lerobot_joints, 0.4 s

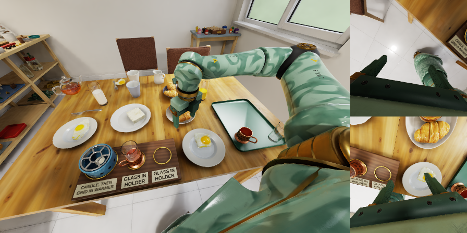R joints 111 62 -98 127 -121 104 25, 423 -253 161, 1 1 -100, 11 -99 -1, 82. L joints 12 122 -11 128 131 -73 50, 366 402 189, -1 0 -100, 0 -100 0, 110. Torso joints 235. Base. Head -34 47. Camera 178 -44 518, 57 -38 -73, -55 -83 0
{"right_j1.pos": 110.8, "right_j2.pos": 61.6, "right_j3.pos": -98.1, "right_j4.pos": 126.5, "right_j5.pos": -120.6, "right_j6.pos": 104.4, "right_j7.pos": 25.2, "right_grip.pos": 74, "left_j1.pos": 11.7, "left_j2.pos": 122.3, "left_j3.pos": -11.0, "left_j4.pos": 128.2, "left_j5.pos": 131.2, "left_j6.pos": -73.2, "left_j7.pos": 50.4, "left_grip.pos": 100, "t1.pos": 234.8, "forward.pos": 0.0, "left.pos": 0.0, "turn_left.pos": 0.0, "pan.pos": -33.5, "tilt.pos": 46.8}

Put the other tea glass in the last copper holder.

{"right_j1.pos": 113.5, "right_j2.pos": 82.1, "right_j3.pos": -100.4, "right_j4.pos": 130.1, "right_j5.pos": -123.4, "right_j6.pos": 108.2, "right_j7.pos": 6.6, "right_grip.pos": 74, "left_j1.pos": 11.6, "left_j2.pos": 122.3, "left_j3.pos": -11.0, "left_j4.pos": 128.3, "left_j5.pos": 131.1, "left_j6.pos": -73.2, "left_j7.pos": 50.5, "left_grip.pos": 100, "t1.pos": 234.8, "forward.pos": 0.1, "left.pos": 0.1, "turn_left.pos": 0.0, "pan.pos": -33.5, "tilt.pos": 46.8}
